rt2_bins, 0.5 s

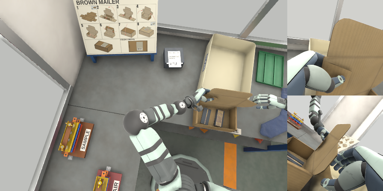R 549 -131 964, -11 59 -80, 19 80 57, 30, tips 13 18 105, 18 61 105, 3 61 105, -11 62 102. L 525 103 982, 9 -91 -41, -99 -5 -11, 3, tips 14 -34 103, 20 -50 105, 3 -49 104, -10 -48 102. Base. Camera 162 370 1827, 32 9 -94, 25 -97 0

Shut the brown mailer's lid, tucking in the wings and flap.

0 96 142 128 128 128 128 159 128 128 128 128 128 128 128 128 128 128 128 128 128 128 128 128 128 128 255 128 128 128 128 128 128 128 128 128 128 128 128 128 128 128
